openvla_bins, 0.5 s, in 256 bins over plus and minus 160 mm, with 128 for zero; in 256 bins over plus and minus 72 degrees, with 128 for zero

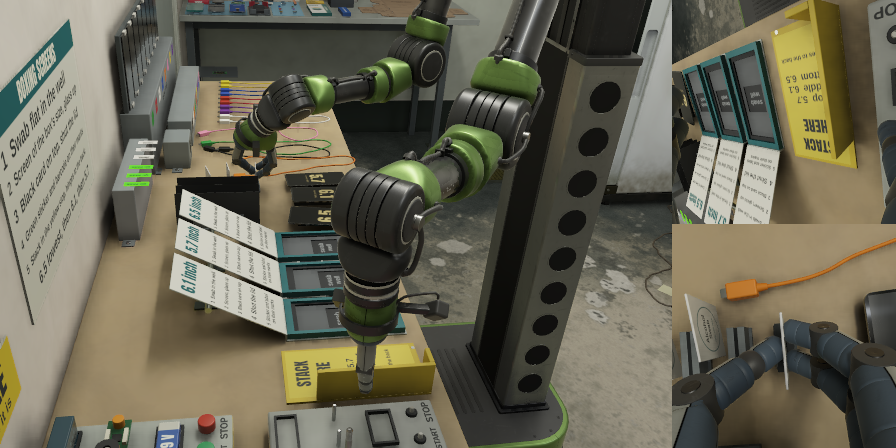R -180 -123 1426, -11 53 84, 99 -3 15, 0, tips 0 -7 145, 12 7 146, -12 7 146. L 52 131 822, 11 36 93, -20 92 -33, 126, tips 0 75 145, 12 -74 147, -12 -74 147. Base. Camera 1463, 5 -87 -50

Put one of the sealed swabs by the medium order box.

137 101 107 113 134 133 0 128 128 128 128 128 128 128 128 128 128 128 128 128 128 128 255 128 128 128 128 128 128 128 128 128 128 128 128
